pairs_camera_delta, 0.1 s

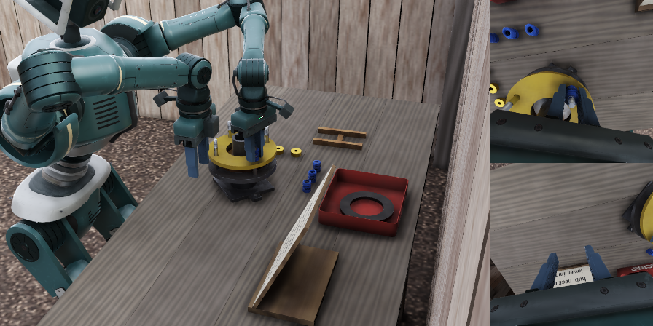R -96 3 1343, 3 86 51, 33 -49 81, 46. L 24 -21 1541, 3 86 51, -66 40 -64, 20. Base. Camera 898, -3 -86 -51

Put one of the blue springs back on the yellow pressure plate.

R: position x=+0 y=+0 z=+0 | L: position x=+0 y=+3 z=+1 rotation rx=+0.0 ry=+0.0 rz=+0.0 grip=-20
